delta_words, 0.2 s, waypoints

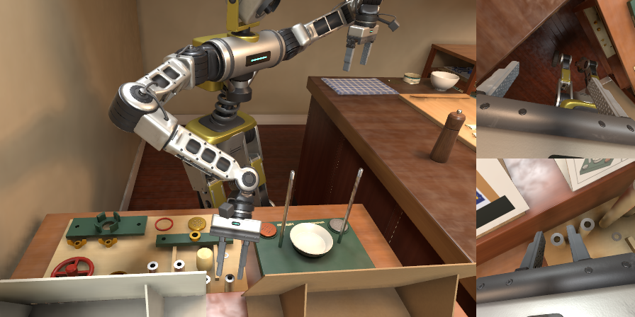R 12 600 474, -11 74 -66, -99 0 16, 36. L 405 292 1079, 0 100 0, -69 0 -72, 110. Base. Camera 703, 3 54 84, 100 -5 0

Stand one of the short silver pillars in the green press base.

R down 17 L right 0 B500500500
